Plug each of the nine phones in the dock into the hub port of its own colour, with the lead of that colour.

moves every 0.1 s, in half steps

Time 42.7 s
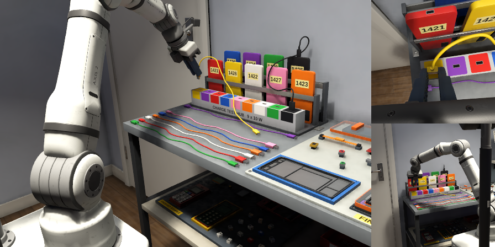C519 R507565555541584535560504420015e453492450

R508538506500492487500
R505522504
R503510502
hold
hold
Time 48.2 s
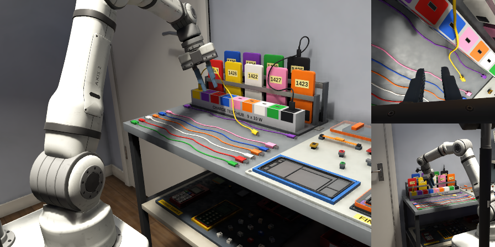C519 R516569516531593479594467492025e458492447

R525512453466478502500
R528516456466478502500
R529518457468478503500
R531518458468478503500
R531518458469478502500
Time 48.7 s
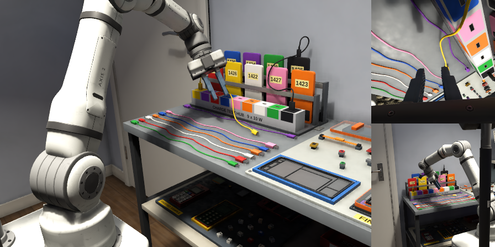C519 R523572505534586462594470517025e461494450

R531518458469476502500
R529516457468476503500
R530518460468478503500
R530518460468478503500
R531518458469478502500
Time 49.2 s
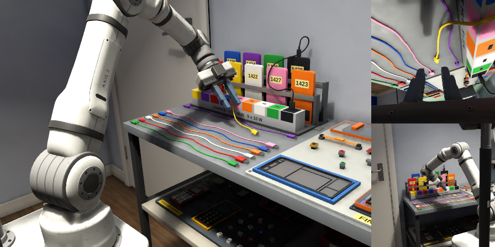C519 R531577494543572445587483545025e464496453

R530522463469478502500
R528526469470478503500
R520530483475480504500
R515532494479484502500
R509526502487490500500
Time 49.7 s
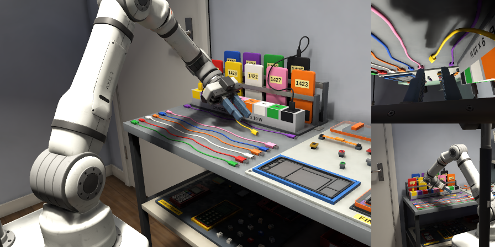C519 R538584487552559438578498563025e468500457

R505514504493496500500
hold
hold
R500500500
hold
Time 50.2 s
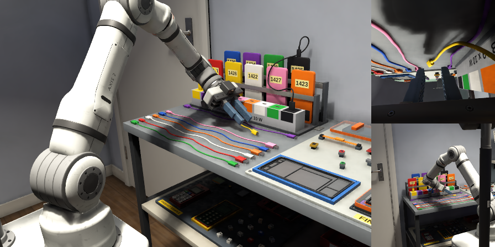C519 R538586488553557437577500564025e468501458

R501500498
R507504488500502500500
R514508478500504500500
R522512467500506500500
R523514462500508500500
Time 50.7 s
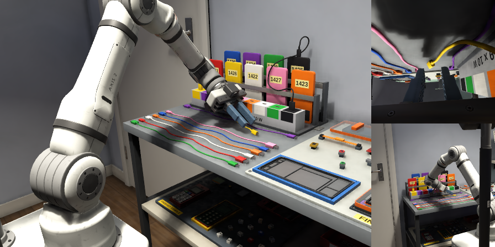C519 R541588484551557436578500562025e470501457

R519520467500508500500
R513522480
R507518490
R502510497
R501504498
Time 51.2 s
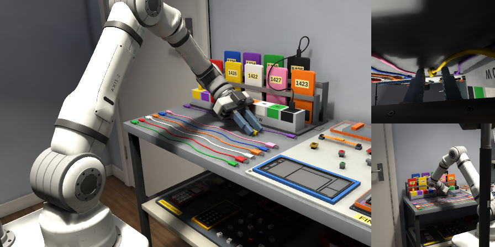C519 R544592479549557434580500559025e473502457

hold
R500502500502500501475
hold
hold
hold
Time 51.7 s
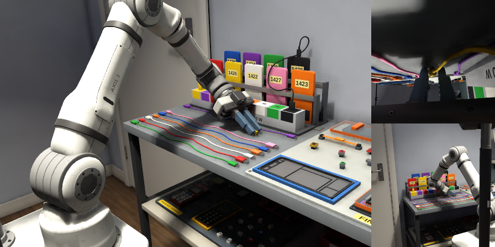C519 R544592479549557434581500559010e473502457

hold
hold
hold
hold
R500494500
R499482502502500504500
